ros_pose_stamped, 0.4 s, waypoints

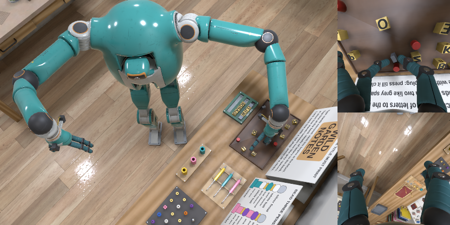R 529 -228 339, 0 0 -100, 0 100 0, 126, tips 0 -75 146, 12 74 147, -12 74 147. L 403 578 37, 6 -2 -100, -63 78 -5, 60, tips 0 17 146, 12 -104 128, -12 -16 147. Base. Camera 910 274 1361, -45 -11 -89, 0 99 -12
right_pose: {position: {x: 0.5290, y: -0.2282, z: 0.3390}, orientation: {x: 0.000, y: 1.000, z: 0.001, w: 0.001}}
right_gripper: {position: 0.1261}
right_thumb: {thumb_x: 0.0000, thumb_y: -0.0749, thumb_z: 0.1456}
right_index: {index_x: 0.0115, index_y: 0.0736, index_z: 0.1467}
right_middle: {middle_x: -0.0115, middle_y: 0.0736, middle_z: 0.1467}
left_pose: {position: {x: 0.4026, y: 0.5776, z: 0.0369}, orientation: {x: -0.333, y: 0.942, z: -0.017, w: 0.023}}
left_gripper: {position: 0.0602}
left_thumb: {thumb_x: 0.0000, thumb_y: 0.0173, thumb_z: 0.1457}
left_index: {index_x: 0.0115, index_y: -0.1035, index_z: 0.1279}
left_middle: {middle_x: -0.0115, middle_y: -0.0164, middle_z: 0.1467}
base: {forward: 0.0000, left: 0.0000, turn_left: 0.000}

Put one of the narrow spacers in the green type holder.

right_pose: {position: {x: 0.5290, y: -0.2281, z: 0.3391}, orientation: {x: 0.000, y: 1.000, z: 0.001, w: 0.001}}
left_pose: {position: {x: 0.4024, y: 0.5776, z: 0.0306}, orientation: {x: -0.333, y: 0.942, z: -0.017, w: 0.024}}
left_gripper: {position: 0.0600}
left_thumb: {thumb_x: 0.0000, thumb_y: 0.0178, thumb_z: 0.1457}
left_index: {index_x: 0.0115, index_y: -0.1030, index_z: 0.1284}
left_middle: {middle_x: -0.0115, middle_y: -0.0159, middle_z: 0.1467}
base: {forward: 0.0001, left: 0.0002, turn_left: 0.000}
